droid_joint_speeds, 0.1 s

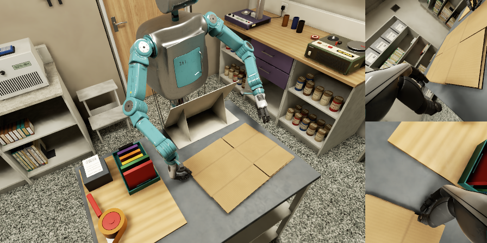R joints 42 40 -30 57 60 -81 110, 530 -385 31, 30 69 -66, -26 -60 -75, 8, tips 15 35 125, 21 58 125, 4 58 125. L joints 40 40 -60 90 21 -26 24, 563 157 62, 40 -8 -91, -73 57 -38, 59, tips 20 -9 125, 21 -83 126, 4 -83 125. Torso joints 412. Base. Camera 1027 -752 972, -58 43 -69, 65 76 -7

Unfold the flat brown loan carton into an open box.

[0.01, 0.05, 0.03, 0.03, 0.03, -0.05, -0.02, 0.91, 0.000, 0.000, 0.000, 0.000, 0.000, 0.000, 0.000, 0.000, 0.000, 1.08, 0.15, -0.81, -0.24, 1.26, -0.55, -1.09, 0.37, 0.000, 0.000, 0.000, 0.000, 0.000, 0.000, 0.000, 0.000, 0.000, -0.001, 0.000, 0.000, 0.00]
